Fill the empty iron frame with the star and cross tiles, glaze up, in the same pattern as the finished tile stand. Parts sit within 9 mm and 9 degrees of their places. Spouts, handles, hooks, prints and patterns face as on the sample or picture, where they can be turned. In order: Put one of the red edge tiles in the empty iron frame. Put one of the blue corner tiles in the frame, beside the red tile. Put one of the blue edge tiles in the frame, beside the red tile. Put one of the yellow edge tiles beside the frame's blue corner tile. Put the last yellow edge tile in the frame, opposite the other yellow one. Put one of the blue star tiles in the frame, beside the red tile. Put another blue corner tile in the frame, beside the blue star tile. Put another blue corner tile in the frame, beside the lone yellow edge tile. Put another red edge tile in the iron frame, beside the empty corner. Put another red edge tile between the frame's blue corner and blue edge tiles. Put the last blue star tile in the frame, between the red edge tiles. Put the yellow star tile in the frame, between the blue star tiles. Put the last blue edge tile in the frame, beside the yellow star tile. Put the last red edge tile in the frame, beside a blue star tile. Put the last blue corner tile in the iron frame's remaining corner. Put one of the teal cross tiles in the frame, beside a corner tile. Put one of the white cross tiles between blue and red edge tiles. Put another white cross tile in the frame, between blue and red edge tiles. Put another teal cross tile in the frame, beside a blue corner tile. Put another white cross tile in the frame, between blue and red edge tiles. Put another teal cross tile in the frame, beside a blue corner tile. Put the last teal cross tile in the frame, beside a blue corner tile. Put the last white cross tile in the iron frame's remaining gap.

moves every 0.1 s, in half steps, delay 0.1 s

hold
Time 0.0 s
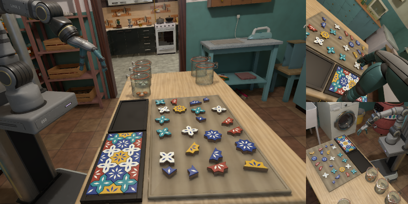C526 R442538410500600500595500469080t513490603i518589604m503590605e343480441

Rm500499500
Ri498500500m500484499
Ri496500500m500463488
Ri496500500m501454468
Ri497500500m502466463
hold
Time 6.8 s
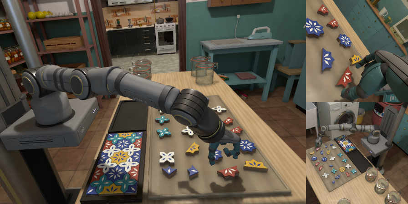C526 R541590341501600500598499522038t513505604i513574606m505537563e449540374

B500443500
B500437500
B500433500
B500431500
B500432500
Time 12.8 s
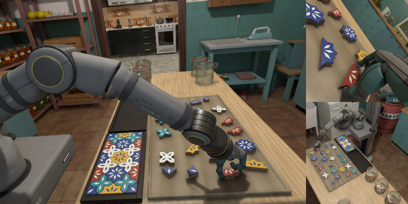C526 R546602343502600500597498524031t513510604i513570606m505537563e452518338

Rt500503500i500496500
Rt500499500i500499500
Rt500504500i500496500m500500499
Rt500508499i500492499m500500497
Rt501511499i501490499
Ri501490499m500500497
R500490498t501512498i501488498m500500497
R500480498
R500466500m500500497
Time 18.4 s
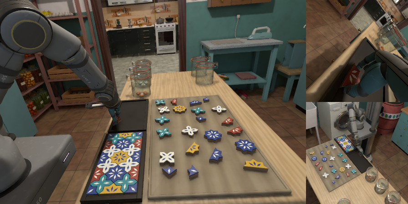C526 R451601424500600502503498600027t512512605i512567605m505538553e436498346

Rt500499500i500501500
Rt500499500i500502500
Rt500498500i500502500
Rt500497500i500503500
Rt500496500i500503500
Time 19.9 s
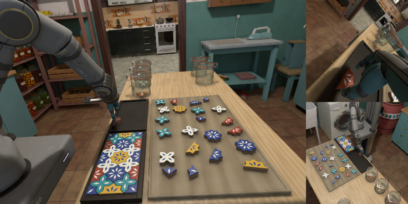C526 R450595424500600502503498600035t512507605i512572606m505536562e431494346

hold
hold
R508494490500496500500t500505500i500495500
R518488476500494500500t500511500i500490500
R535484452500488500500t500511500i500489500e493490477
R549484429500484500500t501503500i501497500
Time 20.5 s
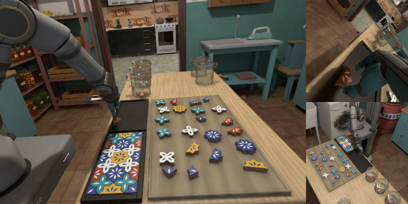C526 R453594420500600502499498600022t512515605i512563606m505537562e430493343

R562486412500478500500i500497500
R569490400500474500500t500499500
R574492395500472502500t500504499i500494499
R574496393500474502500t500502500i500498500
R574498393500474500500t500502500i500497500
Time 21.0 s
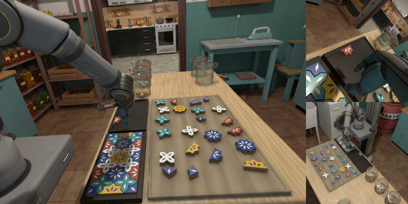C526 R467591400499600502481498598018t513517604i513559605m505537562e431493336

R574498393500474500500t500501500i500501500
R574498393500472500500
R574500395500474500500t500501500
R572504395498474500500
R572506395498474500500
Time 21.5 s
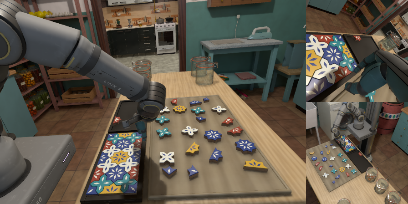C526 R486591373499600503459497591017t513518604i513560605m505537562e440501326

R573506397500474500500
R569508400500474500500
R562512412500478500500
R551514428500482500500
R535514450500488500500
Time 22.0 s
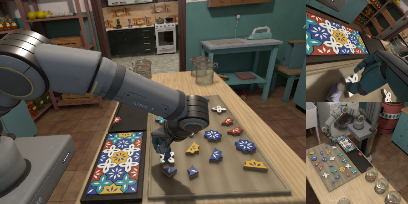C526 R500593353498600503443497582017t513518604i513560605m505537562e447512321

R522514469500492498500
R509510486
hold
hold
hold
hold
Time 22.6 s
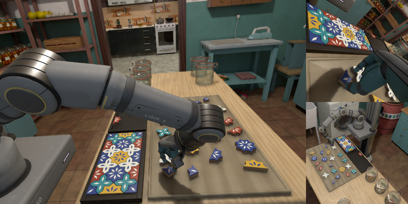C526 R503596348499600502440497580017t513518604i513560605m505537562e451519320

hold
hold
R500498500
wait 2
R502506502
R503514504
R502524502
R500526500
R500522498
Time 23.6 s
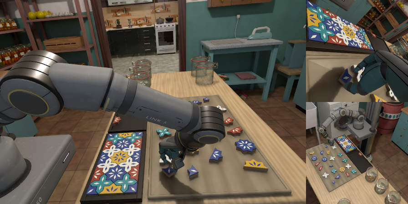C526 R504598348499600502440497580017t513518604i513560605m505537562e452521321

R500514500
R500508500
hold
hold
hold
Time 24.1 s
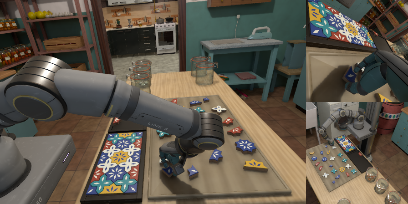C526 R504601348499600502440497580017t513518604i513560605m505537562e452522321

Rt500505500i500495500
hold
Rt500505500i500495500
Rt500504500i500495500
Rt500501499i500498499
Rt500505498i501494498m500500499
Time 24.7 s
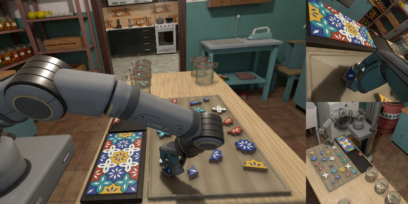C526 R504601348499600502440497580010t513523605i513555606m505537562e452522321

Rt501510497i502490497m500500497
hold
R500494498t500510498m500500497
R500486498m500500497
R500474498
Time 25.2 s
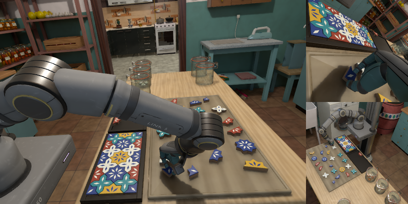C526 R504601348499600502440498580009t513523604i514554605m505537559e452522321

R500462500t501510497m500500497
R490458512500504502500
R470464535500510502500
R449474561500518500500i501490497m500500498e464430514
R433482579500524500500
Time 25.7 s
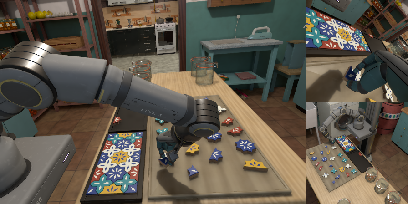C526 R501593352498600502443497582009t513524604i514554605m505537555e450516321

R424488587500528500500
R422494589500528502500t502509498m500501498
R422496589500528502500
R422498589500528500500
R422500589500528500500
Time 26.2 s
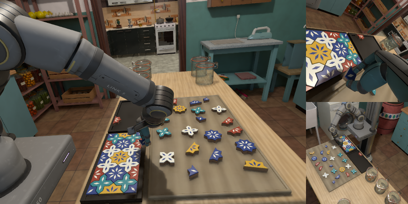C526 R484591373499600502462498593010t513523604i513554605m505538552e439501325

R422502589500528500500
R424504589502526502500
R424504589502528500500
R426506587500526500500
R427508584500526500500
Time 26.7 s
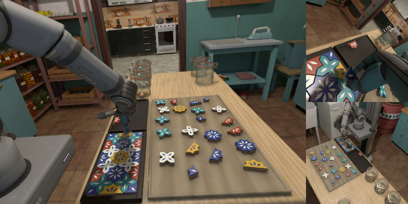C526 R464593396500600502486498599010t514523604i513554605m505538552e429491332

R434508577500524500500
R444510565502520500500
R457510550502516500500
R472510532
R485508517500506502500
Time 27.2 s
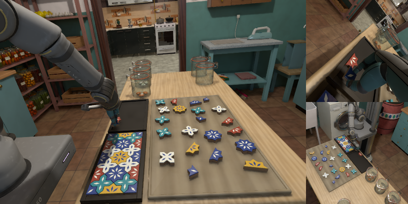C526 R453595409500600502500498600010t514523604i513554605m505538552e428491336

hold
hold
hold
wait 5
R502504500
R504508499
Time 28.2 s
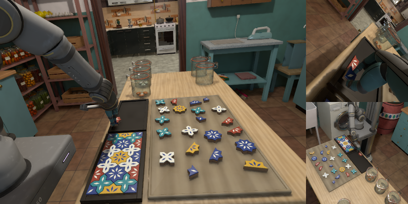C526 R452596411499600502502498600010t514523604i513554605m505538552e429492337

R502516500
R502518498
R500516498
R500512498
R497506496500500498500
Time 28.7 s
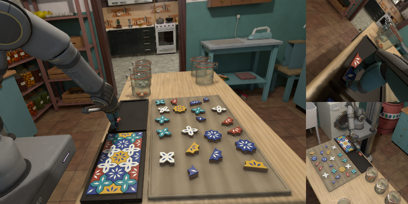C526 R452599411499600502502498600010t514523604i513554605m505538552e433494336

R495502495
R497500495
hold
hold
hold
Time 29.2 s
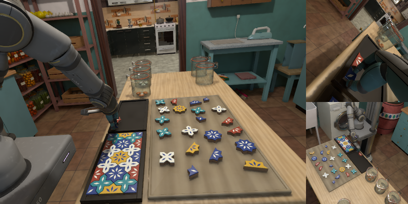C526 R451600410500600502502498600010t513523604i513554605m505538552e434495335

hold
hold
R498498498
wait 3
R500500498t500505499i500495499
Rt501500500i500499500
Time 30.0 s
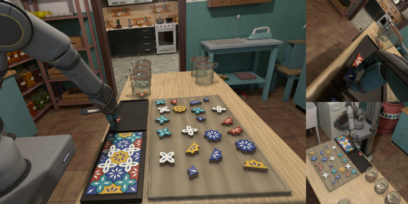C526 R451600410500600502502498600010t513524604i513554605m505538552e434495335

Rt500499500i500501500
Rt500498500i500501500
Rt500498500i500502500
Rt500498500i500503500
Rm500500501
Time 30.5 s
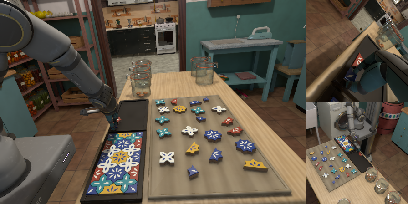C526 R451600410500600502502498600013t513521604i513556605m505538552e434495335

Rt500498500i500502500m500499504
Rm500500505
Ri500501500m500500505
R500492498m500500505
R500480498m500500503
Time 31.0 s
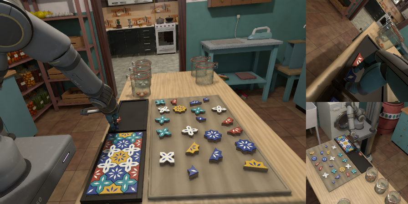C526 R451600410500600502502498600017t513519604i513559605m505537557e434495335

R500470498
R500466500m500500502
R500474500
R502484498
R502494498
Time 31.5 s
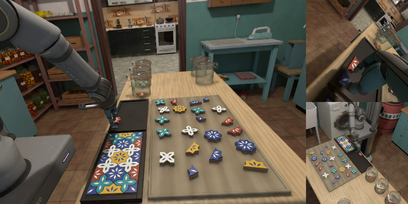C526 R451595410500600502502498600017t513519604i513560605m505537561e428491337

Rm500500501
hold
hold
R511494494502502500500t500494500i500506500
R525490485502506500500t500489500i500511500e490494500
R551486471500510500500t500489500i500511500e489494498
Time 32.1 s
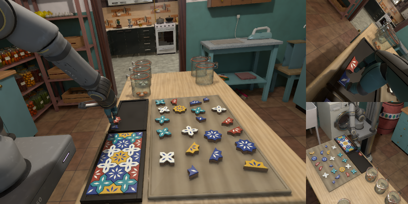C526 R451594410500600502503498600019t513518604i513561605m505537562e427490336

R573486458500514500500e497498496
R594488448500516500500
R604492442500518500500
R612496438500520500500
R612496438500520500500
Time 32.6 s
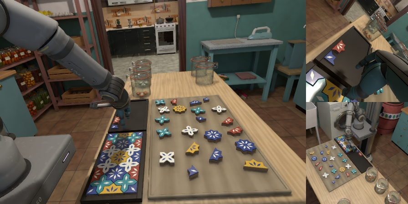C526 R471591399500600503515497599035t513507604i513572605m505537562e429491334

R612498438500520500500
R612498438498520500500
R612500438498520500500
R612502438500520498500
R610504439500520498500
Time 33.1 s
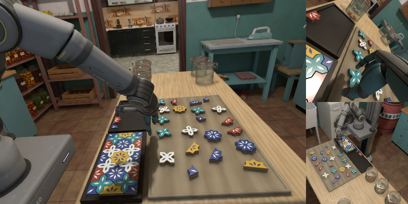C526 R494591387500600502529498596035t513507604i513572605m505537562e435496332

R612504438500522498500
R610504441500520500500
R610506441500520500500
R608508441500520498500
R606510441500520498500
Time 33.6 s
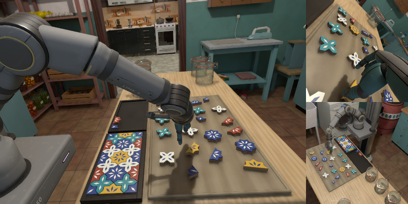C526 R520592372500600502544498590035t513507604i513572605m505537562e445507331

R594512448500518498500
R577514458500514498500
R553514471500510498500
R533512481500506498500
R516508491
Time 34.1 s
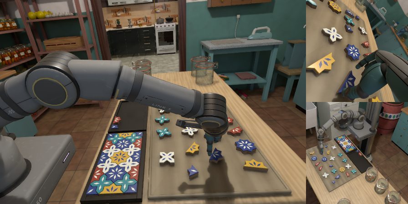C526 R541595361500600501555499583035t513507604i513572605m505537562e455525331

hold
hold
hold
R500506500
R500514500500502500500
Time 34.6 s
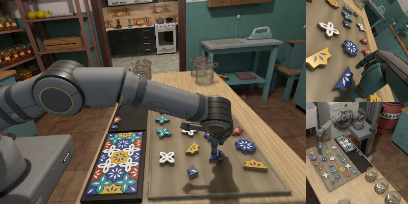C526 R542596360501600501556498583035t513507604i513572605m505537562e455526331

R500524500
R500526500
R500522500
R500516500
hold
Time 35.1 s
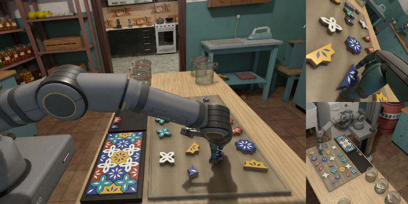C526 R542601360501600501557499582035t513507604i513572605m505537562e456529331

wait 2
Rt500504500i500498500
Rt500506500i500495500
Rt500506500
Rt500505500i500495500
Rt500501500i500499500
Rt500504500i500495500m500499499
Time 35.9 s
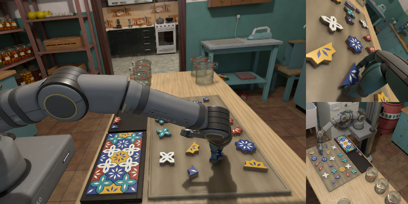C526 R542602360501600501557499582028t513511604i513568606m505537562e456529331

Rt501508499i501491499m500500497
Rt501511499i501489499
R500498498m500500497
R500490498t500512498i501488498m500500497
R500480498
R498466498m500500497
R495458503
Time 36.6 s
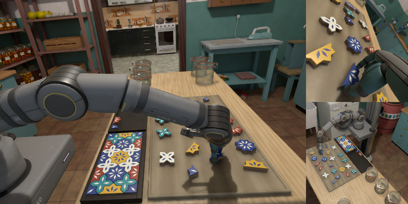C526 R542600360501600501557499582027t513512604i513566605m505537557e455528331

R474460522500494500500
R450470545500490500500t501512499m500500498
R426480566500486500500
R413486575500484500500e463428518
R406490580500484502500i501489499m500501498e461436520
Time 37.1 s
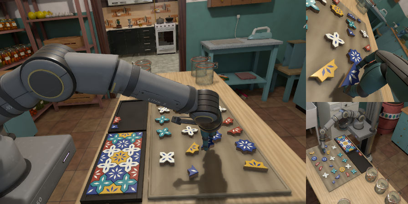C526 R533593369501600501551498586027t513512605i513566605m506537554e450514333

R406494580500484502500e463446520
R407496582500482502500e467454517
R406496580500482500500e469460519
R406498580500482500500e471466518
R406498580500482502500e471470520
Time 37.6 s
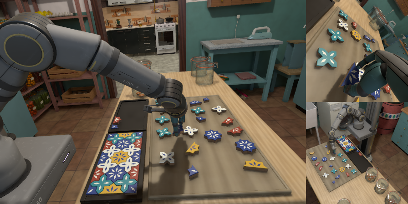C526 R513592386501600501540499591027t513513605i513567605m506538552e443504337

R408500580502484502500e476476521
R409500582502484502500
R408500580500484500500
R407500582500482500500
R406502580500482500500
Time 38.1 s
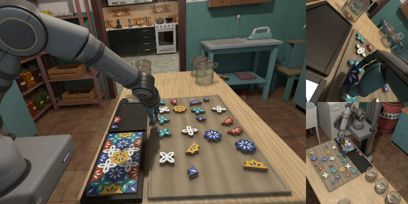C526 R492592406501600502528498596027t513513605i513567605m506538552e437498342

R406502580500482502500
R408504580500482502500
R408504580500484500500
R410506580500484500500
R413506575502484500500
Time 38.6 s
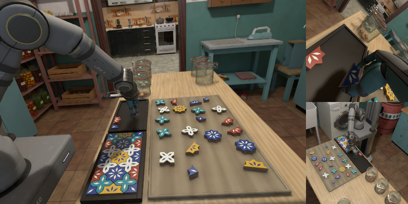C526 R468594427500600501513499599027t513513605i513567605m506538552e432497352

R424508567502486502500
R437508554502488500500
R457508537500492500500
R470510524500494500500
hold
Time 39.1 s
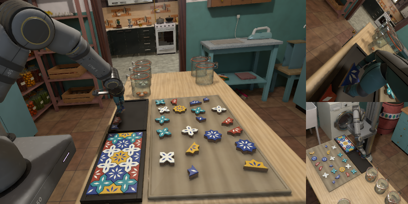C526 R454596440500600502504498600027t513513605i513567605m506538552e430498358

hold
hold
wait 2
R500502498500502500500
R501508496
R501516496500502500500
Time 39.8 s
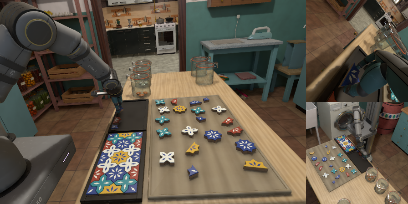C526 R452597441500600502503498600027t513513605i513567605m506538552e431499360

R501522496
R500520498
R500512498
R498506498
hold
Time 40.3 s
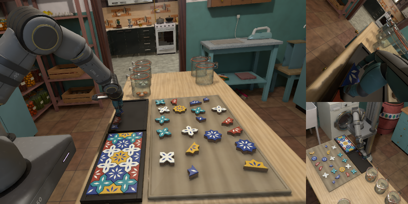C526 R452601441500600502504498600027t513513605i513567605m506538552e433502360

hold
R497498496
hold
hold
R498498498t503511498
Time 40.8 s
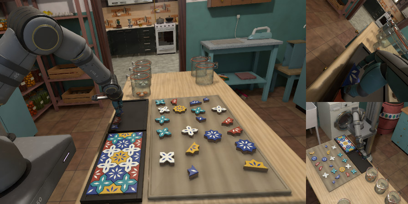C526 R451602441500600502504498600027t512513605i513567605m506538552e433502360

Rt502509499i500491499
Rt501503500i500497500
Rt500499500i500501500
Rt500499500i501501500
Rt500498500i500502500
